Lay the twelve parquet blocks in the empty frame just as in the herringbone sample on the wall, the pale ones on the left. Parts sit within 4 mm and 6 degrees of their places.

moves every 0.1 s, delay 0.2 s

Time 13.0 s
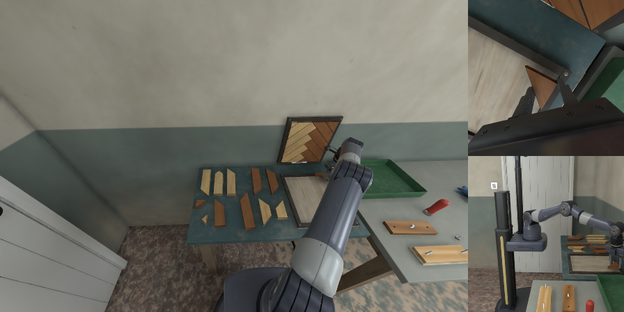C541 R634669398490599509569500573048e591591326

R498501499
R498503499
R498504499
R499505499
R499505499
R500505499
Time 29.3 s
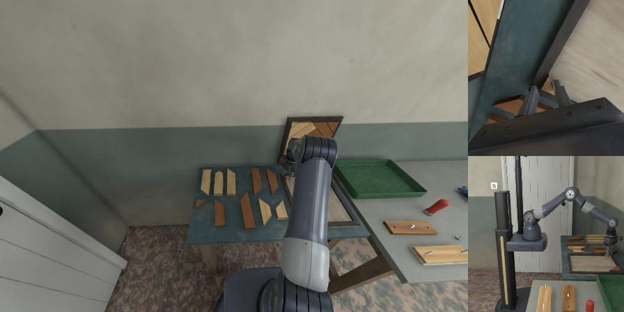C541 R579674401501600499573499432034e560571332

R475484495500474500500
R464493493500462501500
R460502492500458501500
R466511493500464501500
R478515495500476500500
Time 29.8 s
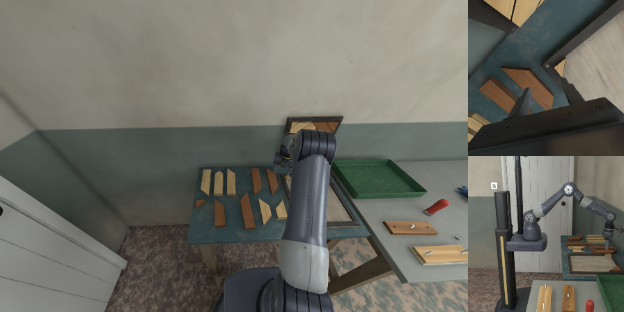C541 R566666399500600499596500472061e554563329

R489516497500488500500
R497511499
R500506499
R501502499500500500500
hold
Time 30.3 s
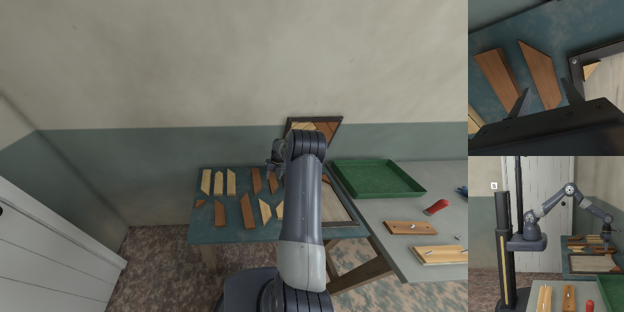C541 R558674397500600499600500502061e549564330

hold
R500499499
hold
R500501499
R500505499
R501508499
R501508499
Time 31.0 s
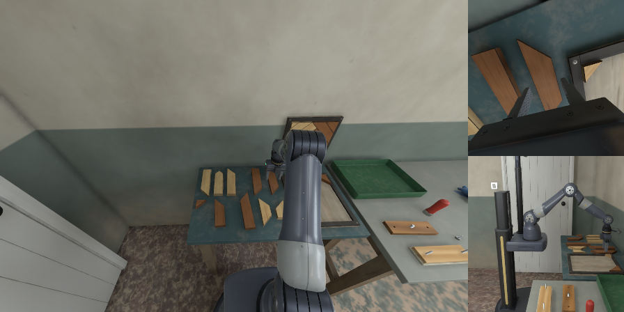C541 R558675397500600499600500502061e549565331

R501506499
R500503499
R500501499500500500475
hold
hold
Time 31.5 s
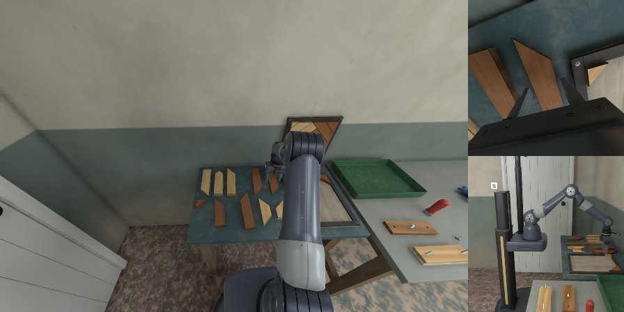C541 R558678397500600499600500502060e549567332

hold
hold
hold
R500493499
R500479499
R503470499500499500500
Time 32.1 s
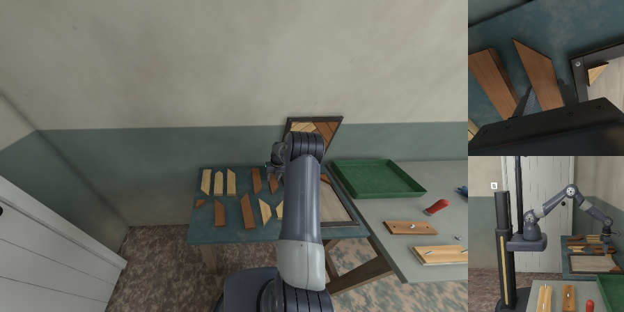C541 R558678397500600499600500502049e549567332

R510471498500497500500
R521477497500493500500
R536485496500487500500
R552492494500482500500
R564497493500479500500
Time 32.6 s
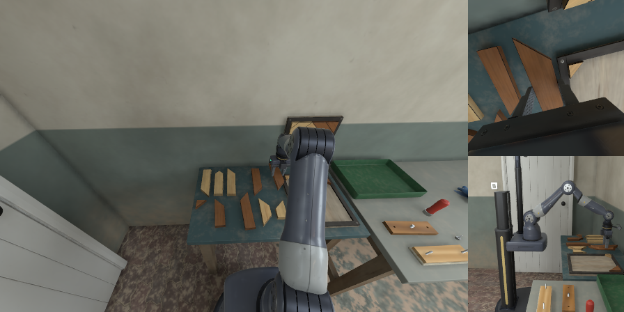C541 R565665397501600499599500510049e551561327

R570499492501477500500
R573499492500475500500
R571500492500475500500
R566503492500477500500
R556505493501481499500
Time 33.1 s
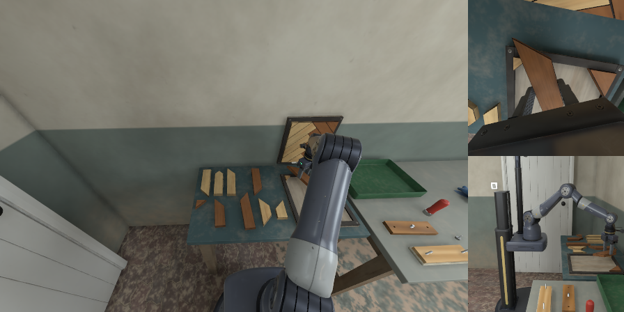C541 R601664393500600499586501551049e568565325

R540507495501486499500
R526508497500491500500
R511506499500496500500
R503504499
R499501499
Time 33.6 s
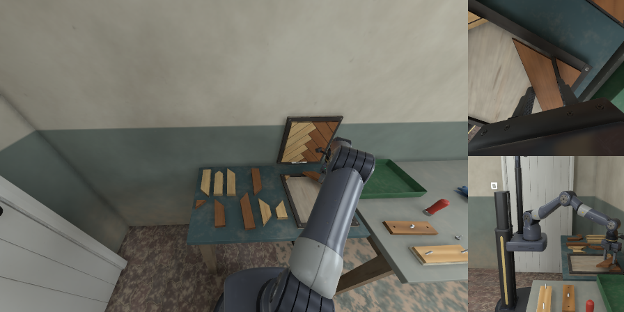C541 R625668391500600499569501573049e582576325

R499500499
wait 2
R499500499
R499502499
R500504499
R500504499
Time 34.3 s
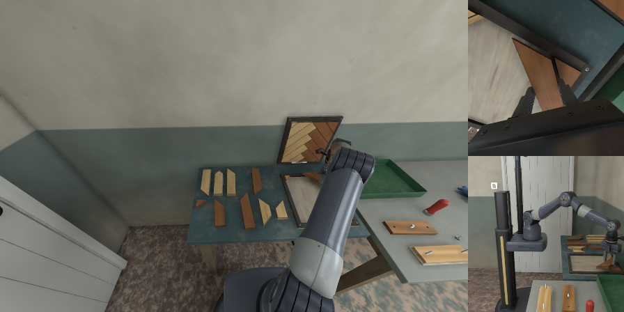C541 R625669391500600500569500573049e583577325

R500504499
R499505499
R499505499
R500504500501499498500
R501503501503499496500
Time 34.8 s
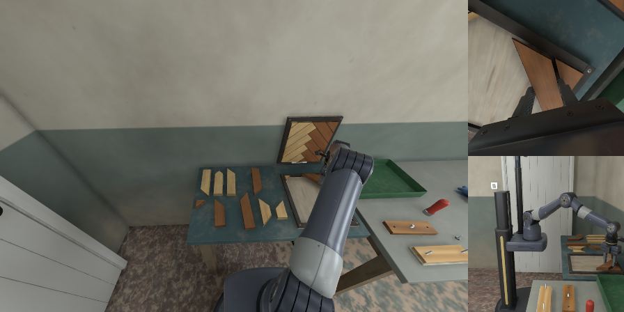C541 R625672391500600500569500573049e583578326

R501502501505500495500
R502501501506500495500
R501500500504500496500
hold
hold
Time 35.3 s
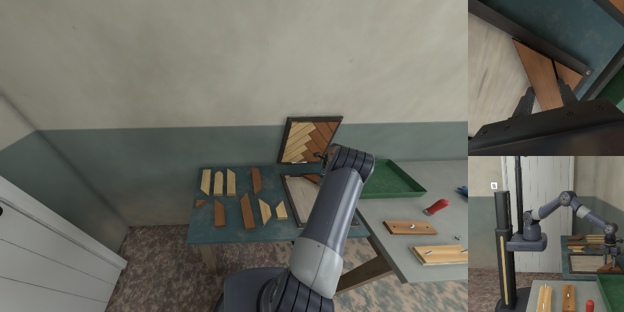C541 R626674392507600506568491573049e582575325

R500499500501500500511
hold
R500498500500500500500
R500499499
R500499499
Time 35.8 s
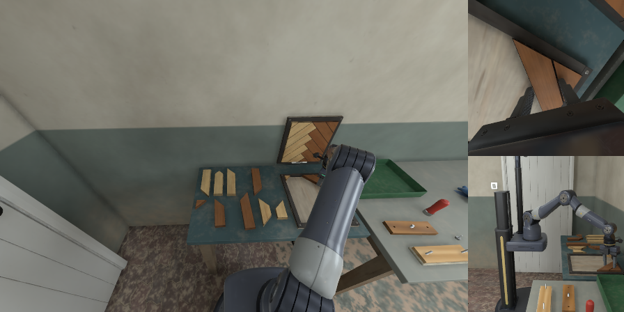C541 R626675392508599508568489573057e582575325

R499493498
R498483498
R492479495500502500500
R483483491499504500503
R470487484499507501500
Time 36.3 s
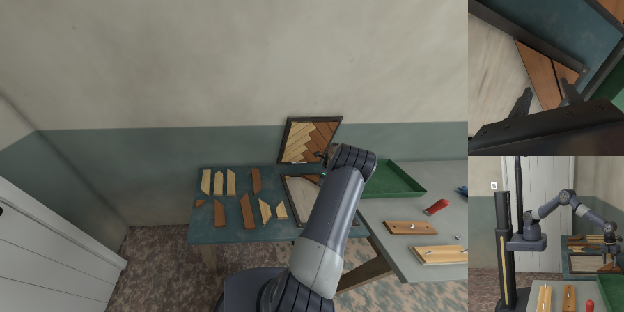C541 R625671392508599507568489573060e581573324

R457492478499511501500
R448496473499514501500
R442498470499515502500
R439499468499515503500
R438499468499516503500
